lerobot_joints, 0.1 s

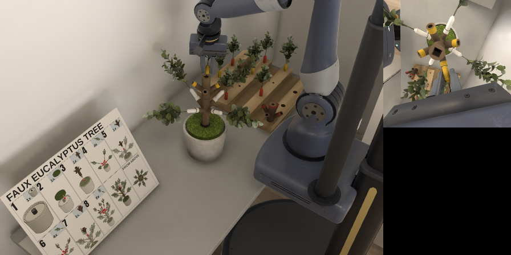R joints -8 15 100 -4 62 67, 425 36 308, 5 -5 -100, 85 53 1, 17. Torso joints 508. Base. Camera -218 965 1173, 43 -56 -71, -80 -60 -1
{"j1.pos": -7.6, "j2.pos": 15.2, "j3.pos": 100.3, "j4.pos": -3.8, "j5.pos": 62.3, "j6.pos": 67.1, "grip.pos": 15, "t1.pos": 508.4, "forward.pos": 0.0, "left.pos": 0.0, "turn_left.pos": 0.0}

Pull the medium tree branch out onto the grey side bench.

{"j1.pos": -7.6, "j2.pos": 15.1, "j3.pos": 100.3, "j4.pos": -3.8, "j5.pos": 62.3, "j6.pos": 67.1, "grip.pos": 0, "t1.pos": 508.4, "forward.pos": 0.1, "left.pos": -0.1, "turn_left.pos": 0.0}
